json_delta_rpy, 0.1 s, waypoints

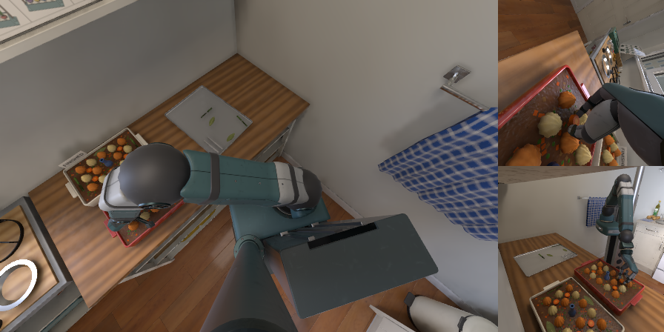R 176 619 70, 42 8 -90, -38 92 -10, 10, tips 16 29 124, 16 63 126, 7 45 65. Base. Camera -6 160 790, 35 -9 -93, -25 -97 0

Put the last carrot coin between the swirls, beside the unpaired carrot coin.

{"arm": {"position": {"x": -2.4, "y": -0.1, "z": -17.5}, "rotation": {"roll": 0.2, "pitch": 0.0, "yaw": -0.1}, "grip": 0.00, "thumb": {"thumb_x": -0.1, "thumb_y": 1.9, "thumb_z": -0.5}, "index": {"index_x": -0.3, "index_y": -1.9, "index_z": -0.5}, "middle": {"middle_x": 0.0, "middle_y": 0.1, "middle_z": 0.4}}}
